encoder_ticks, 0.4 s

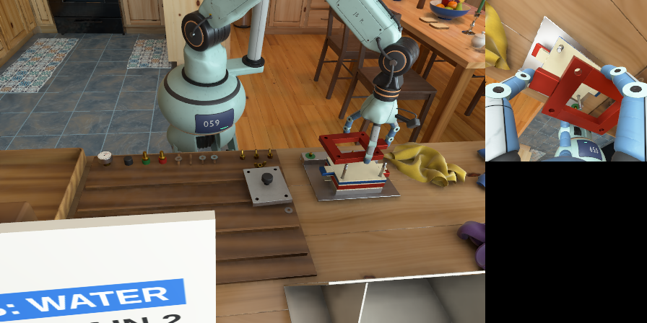R joints -31 38 80 -4 56 133, 486 299 147, -1 0 -100, -18 -98 0, 114, tips 0 -60 148, 60 32 147, -59 32 147. Torso joints 279. Base. Camera 1040 -329 681, -70 32 -63, 38 92 5
1697,2478,2964,2001,2681,3564,114,0,-60,148,60,32,147,-59,32,147,279,0,0,2048

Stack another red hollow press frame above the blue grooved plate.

1671,2533,2881,1997,2705,3638,100,0,-36,147,13,13,141,-13,12,141,279,0,0,2048
